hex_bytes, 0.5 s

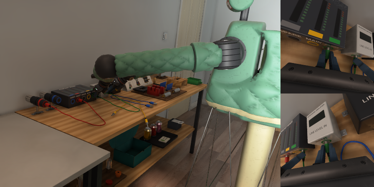R -189 557 1907, -70 71 9, 49 38 78, 13. L -258 556 1796, -40 78 47, 51 -23 83, 13. Camera 607, 3 28 96, 100 -9 0

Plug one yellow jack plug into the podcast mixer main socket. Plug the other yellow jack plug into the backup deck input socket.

80A8097FF800800800C327FE7FF8008088067FCC32
